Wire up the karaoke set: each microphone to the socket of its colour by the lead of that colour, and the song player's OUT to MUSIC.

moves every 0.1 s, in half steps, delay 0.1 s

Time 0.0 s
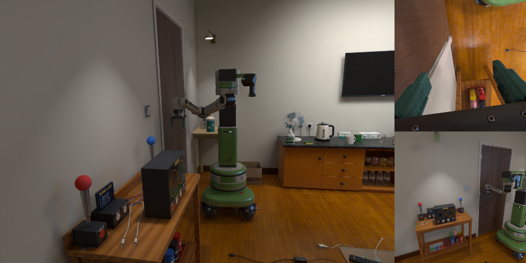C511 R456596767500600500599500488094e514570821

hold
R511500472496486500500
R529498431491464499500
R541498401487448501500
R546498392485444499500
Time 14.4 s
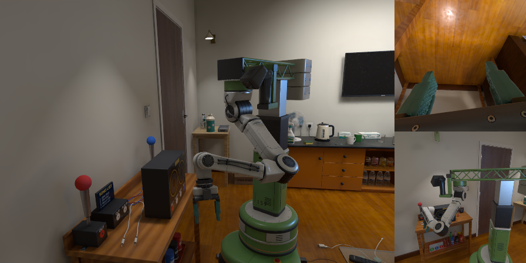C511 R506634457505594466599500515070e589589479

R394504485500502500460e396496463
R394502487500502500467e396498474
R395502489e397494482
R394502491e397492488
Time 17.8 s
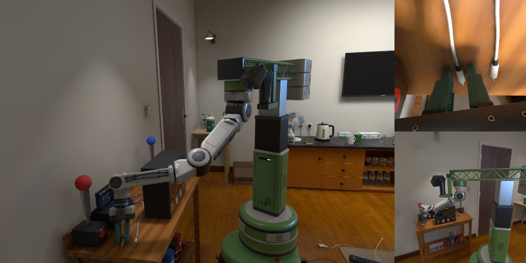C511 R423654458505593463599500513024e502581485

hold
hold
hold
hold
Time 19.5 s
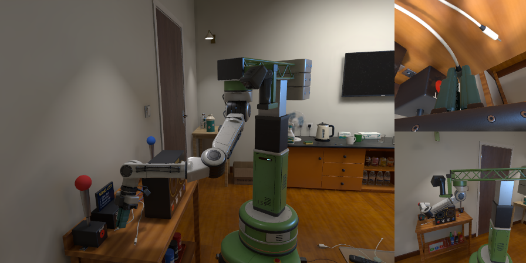C511 R420640463476593472576500434009e516579473

R494494517501564502500e524498489
R493494520500564500500e520496490
R493492520500566500500
R493492520500566500500
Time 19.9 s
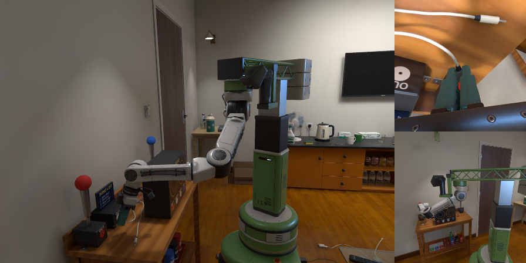C511 R419639467466593484543500410009e522578470

R492492518500564500500
R491492514500560500500
R491492510500550500500
R491494505500536500500
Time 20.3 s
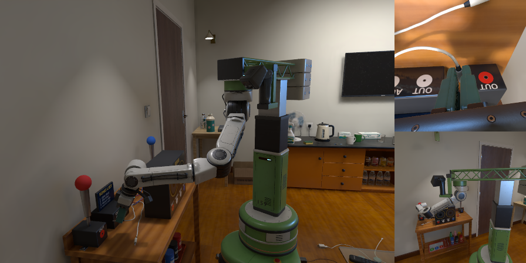C511 R417638471463593502494500400009e522577470

R494496502500520500500
R498498501
hold
hold
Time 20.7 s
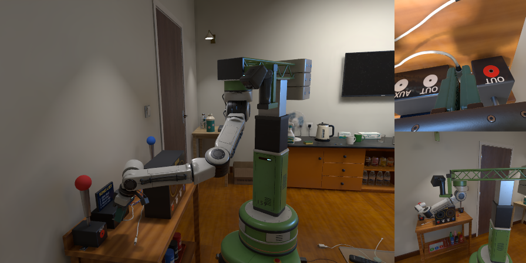C511 R416637471463593507481500402009e520577470

R503510520e504502499
R507518540
R507522553500502500500
R506524555
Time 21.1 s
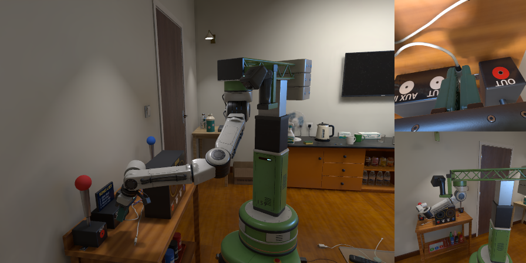C511 R417639475463593507482500402009e521578470

R506524554
R505520547
R503512531
R498506518
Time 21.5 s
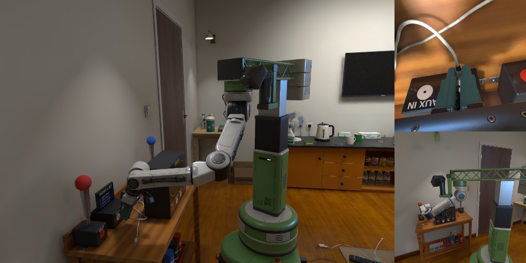C511 R418644487464593507481500402009e521582473

R494502507
R493500503
R488500502
R484498504
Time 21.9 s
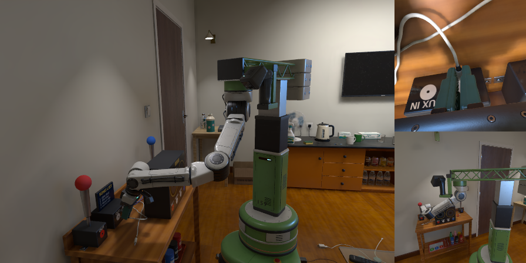C511 R417645488464593507481500402009e520582473

R488498502
hold
R498498501
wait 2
R490500502
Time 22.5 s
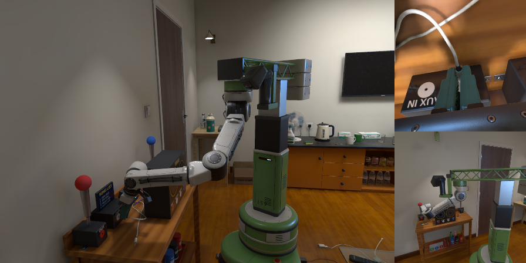C511 R415645488464593507481500402009e518582474

R482500505
R478500504
R476500505499500503500
R480500503
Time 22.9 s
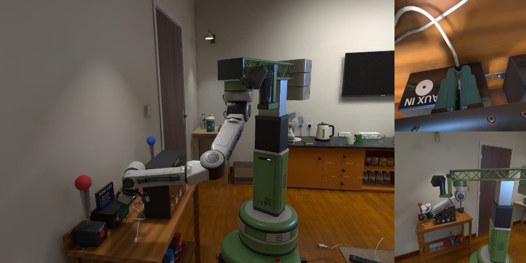C511 R413645489465593507481501402009e516581475

R482498503
hold
hold
hold
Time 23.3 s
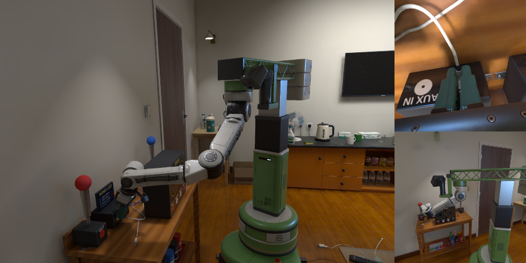C511 R413645489466594507481500402009e514581476

R496500500500500504500e501496497
R504500499501500502500
R506500500500500500500
R504500500500500500517
R501500502
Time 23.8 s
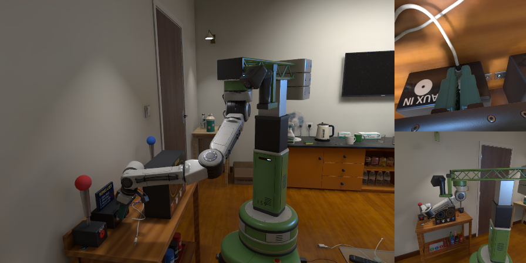C511 R413645489466594507481500402009e514580475

R499500503
hold
hold
hold
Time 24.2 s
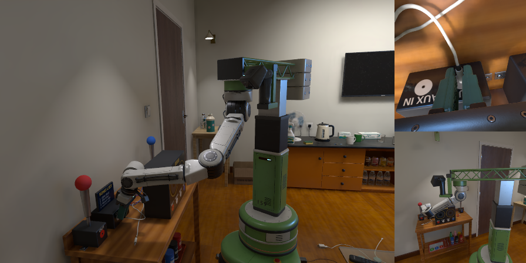C511 R413645489466594507481500402017e514580475

hold
hold
hold
R507474497500498500500
R514452492500494500500
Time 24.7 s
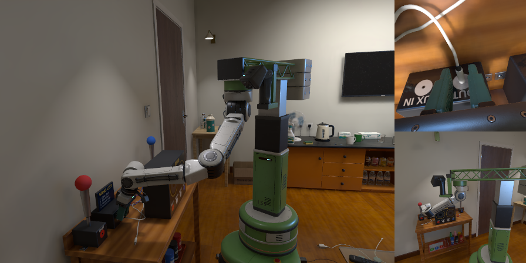C511 R413645489466594507481500402026e514580475

R514444486500486500500
R507452480500476500500
R498460473500462500500
R493470466499452498534e491478493
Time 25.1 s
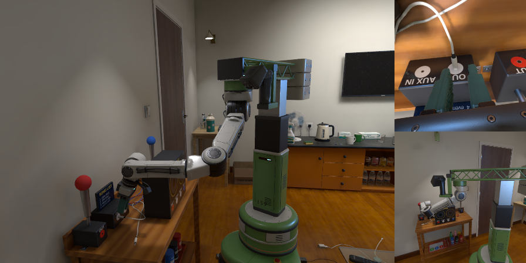C511 R415634485465594502494500400026e517577472

R489478461499444498500e481476496
R486482458500438500500
R482486460500436500500
R482492460500436500500
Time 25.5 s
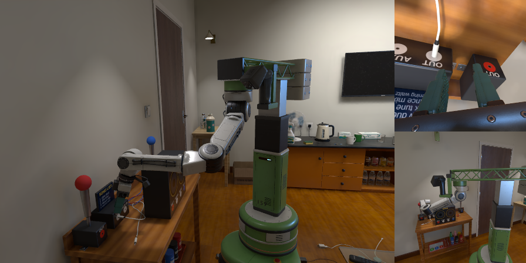C511 R413630477468594488535500406043e514573471

R483494462500436500500
R484498463500436500500e458484518
R489498470498436501500e458482518
R497498480498436501500
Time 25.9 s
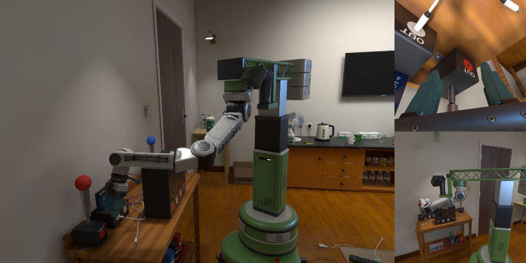C511 R409629469477594475573500432060e506570475

R510500492498436501500
R523500504498436501500
R542502516498436501500
R557502525496438501500e510512498
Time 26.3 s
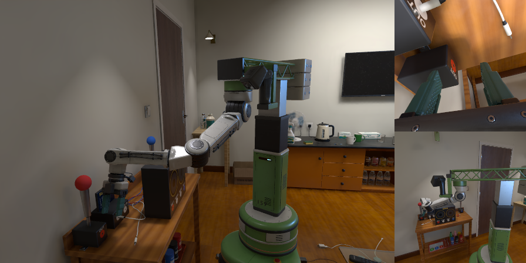C511 R412629468490594466596500472060e500569478

R571506528496446500500
R573508528497456499500
R557516519500470500500
R536520510500482500500
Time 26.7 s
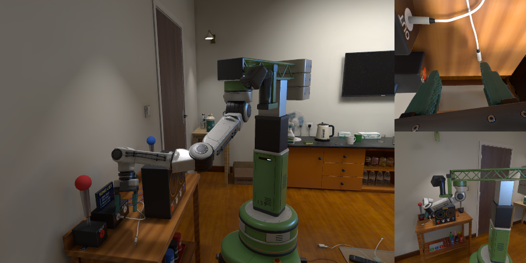C511 R426630474503593463600500508060e504573477

R517516504
hold
R501500502
hold
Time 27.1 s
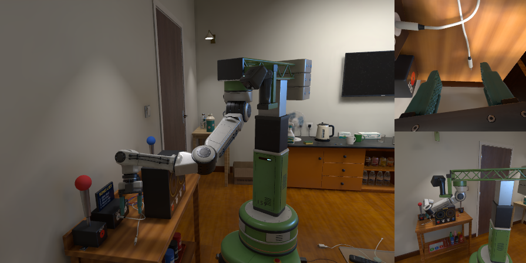C511 R429633475505593463599500513060e507577477

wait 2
R490500480500496500464
R484500459500492500500
R492500445500492500500
R508502443
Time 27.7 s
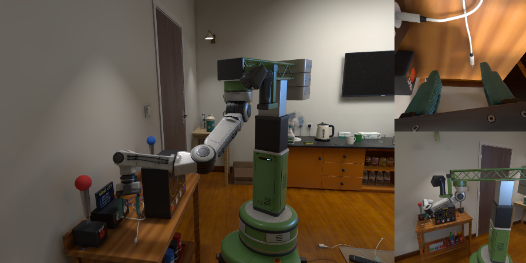C511 R427633471506593463599500516060e506576478

R524504446500500500500e528492478
R535506452500504500500
R534510472
R528516494500506500500
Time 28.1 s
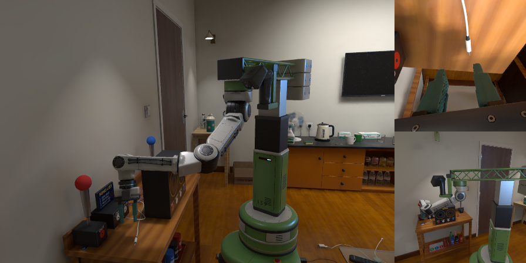C511 R431634460506593463599500516035e510574474

R518522508
R513526512
R506520510500502500500
hold
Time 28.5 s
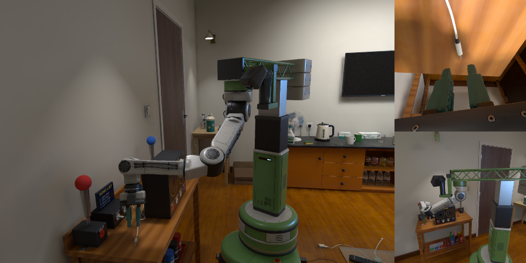C511 R436639460505593463599500513024e515578473

hold
hold
hold
R500524500
R498548501
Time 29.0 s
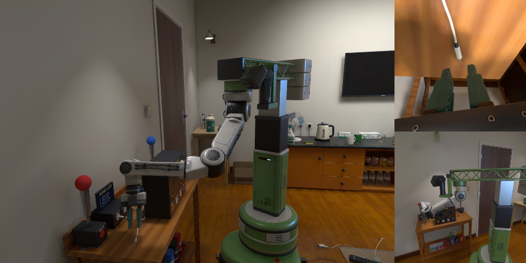C511 R436640460505593463599500513024e516578473

R498556501
R500548500498500501500
R501536502
R500524500
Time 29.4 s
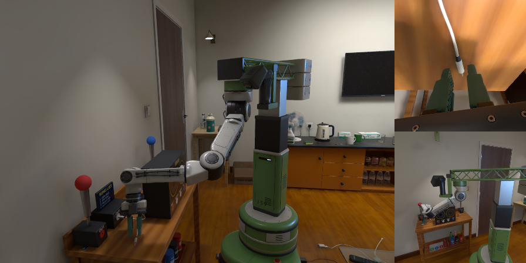C511 R436649460505593463599500513024e515583476

R500512500
R500506500
hold
hold
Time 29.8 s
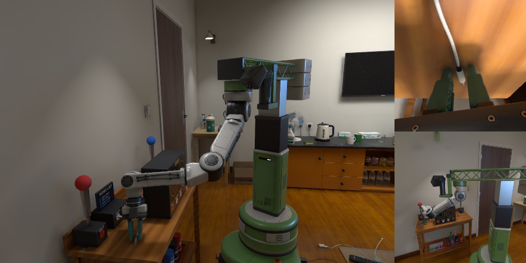C511 R436653460505593463599500513024e515584478

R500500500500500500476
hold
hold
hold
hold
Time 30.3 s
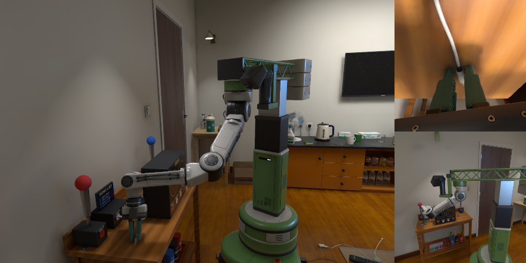C511 R436654460505593463599500513013e515584478

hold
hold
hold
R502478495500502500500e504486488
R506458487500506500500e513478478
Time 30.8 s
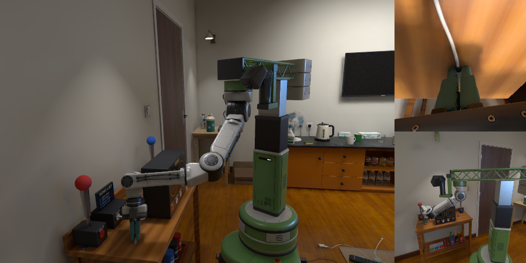C511 R436654460505593463599500513009e515584478

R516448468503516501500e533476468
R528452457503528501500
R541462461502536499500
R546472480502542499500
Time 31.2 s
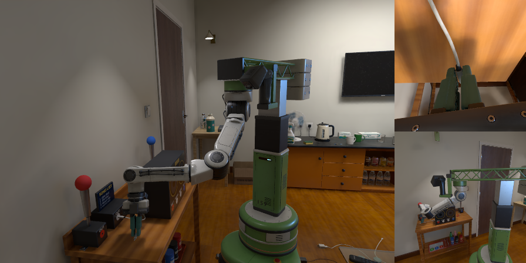C511 R439644454500593463600501501010e521580472

R559478508502550499500
R572480532500558500500e608496474
R580484553500562500500e616492479
R583486565500566500500e615490488
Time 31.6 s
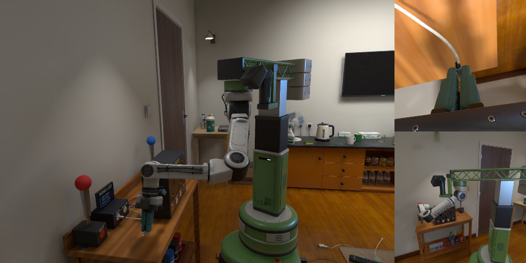C511 R451639455487593466594501466009e541579466

R583488575499566498500e609490494
R580490581499564498500e600484498
R573492590500562500500e588480500
R566492595500560500500e574476502
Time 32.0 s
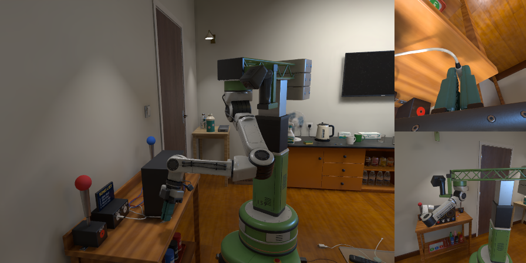C511 R468637470473593474569500427009e564577464

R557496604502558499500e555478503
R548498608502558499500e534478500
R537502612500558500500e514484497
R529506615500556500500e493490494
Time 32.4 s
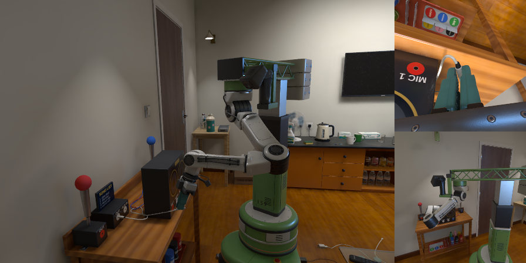C511 R479636488465593486538500407009e576573465

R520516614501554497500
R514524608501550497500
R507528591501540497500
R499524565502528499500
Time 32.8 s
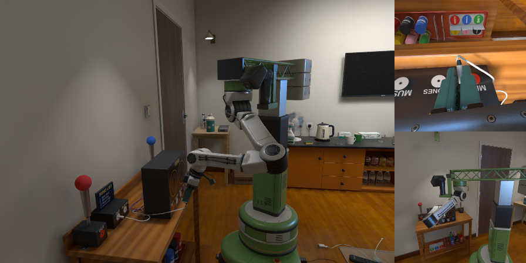C511 R484638511461592500499499400009e573573464

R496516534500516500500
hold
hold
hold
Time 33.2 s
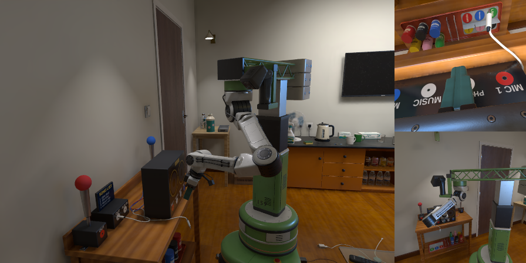C511 R484642523462592507481500402000e567575464

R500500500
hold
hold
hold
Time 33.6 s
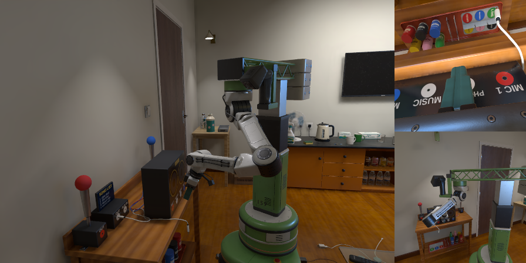C511 R484642523462592507481500402000e567575464

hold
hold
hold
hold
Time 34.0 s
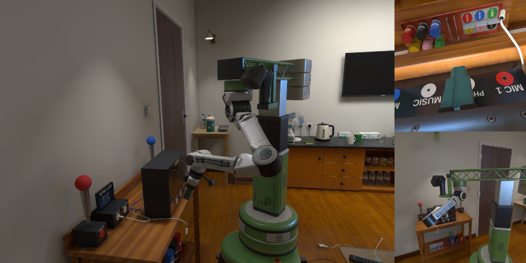C511 R484642523462592507481500402000e567575464

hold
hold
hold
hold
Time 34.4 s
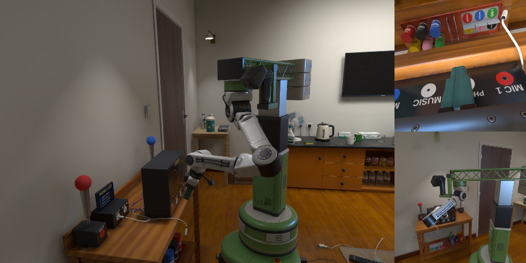C511 R484642523462592507481500402000e567575464

hold
R500502483499492496528
R499506464498484490500
R498510445499476485500
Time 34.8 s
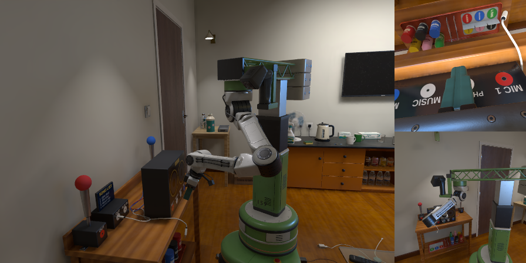C511 R484642521463593506483500401000e567575464

R496512435499472481500
R497512430499470481500
R498512434502472482500
R499510447501476485500
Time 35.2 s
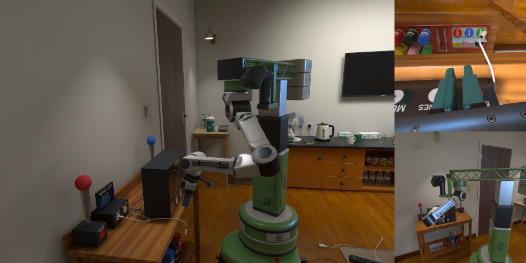C511 R483644510473596500499500400014e566574463

R498508460500482489500
R498504479500490494500
hold
hold
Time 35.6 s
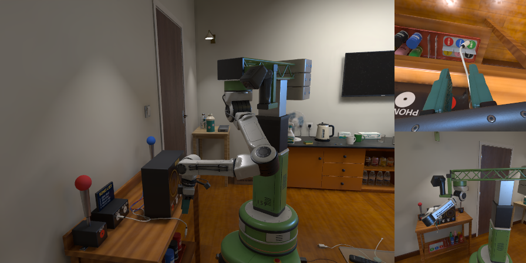C511 R483646500482598497515500401028e565574463

hold
R502502495502486495500
R504504488504470488500
R505506481505458481500
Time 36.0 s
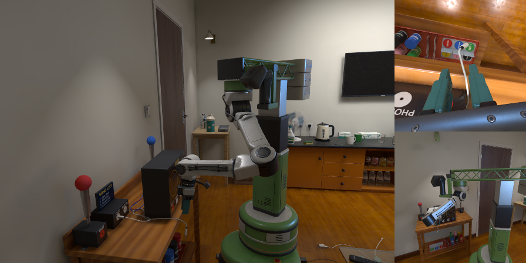C511 R483647499484599497519500402028e565574463

R507508480508450477500e476514505
R507510480512444476500
R507510480515442477500
R507510480516442479500
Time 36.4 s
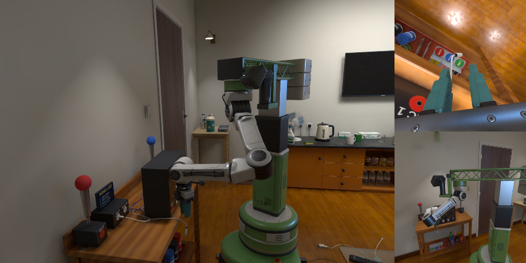C511 R485649495502600502556501417028e561578464

R506512483518442480500
R504516488521442481500
R501518491522444485500e505530518
R497522493524444489500e510530520
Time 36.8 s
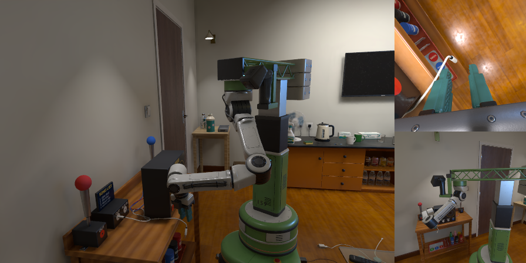C511 R486652492512597519585500447028e560584468

R495522493524442491500
R496522495525444493500
R496520495524448495500
R494516496519458499500
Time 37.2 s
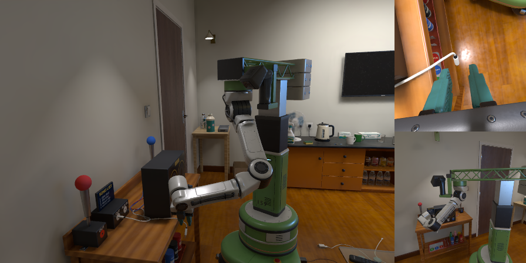C511 R485656490506591540599500486028e563591473

R494512496513468501500
R497506499506482500500
R500502500502494499500
hold
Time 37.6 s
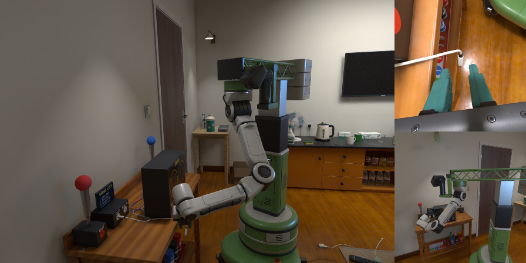C511 R484658490498588548600500506028e566597478

hold
R501516508500498500497
R500532517502496499497
R499542524503494501500e502518516
R499542524501494502500e503518518
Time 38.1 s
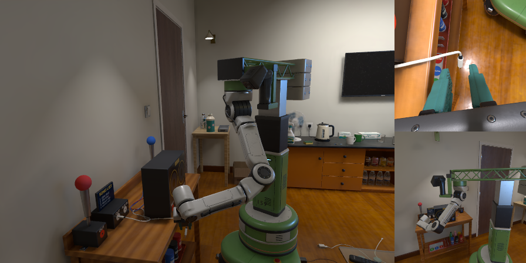C511 R484661491497587548600500506028e566599479

R500538522500494500500
R499532520502496499500
R499522513500496500500
R499514509
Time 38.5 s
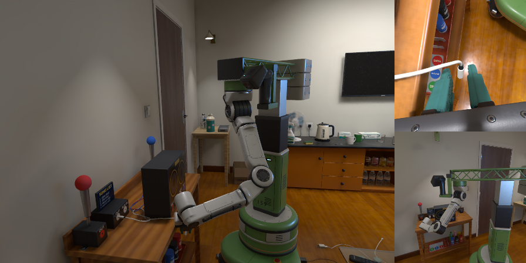C511 R484670496495587549599500511025e566602483

hold
R501502502
hold
R500500500500500500475
hold
